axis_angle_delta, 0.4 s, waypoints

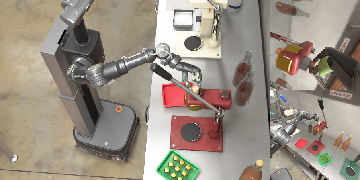R 661 -157 484, 44 -77 -47, 88 47 5, 14, tips 16 29 114, 19 68 113, 6 51 62, -12 48 55, -26 46 51. Camera 764 -991 1916, -22 45 -86, 95 30 -8

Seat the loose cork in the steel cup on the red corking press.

position: 0.2 -0.4 -0.8; rotation: 0.90 0.43 0.01 5.6; gripper: 0.0; thumb: 0.5 2.6 -1.0; index: 0.2 -1.9 -0.4; middle: 0.0 0.0 0.0; ring: 0.0 0.0 0.0; little: 0.0 0.0 0.0
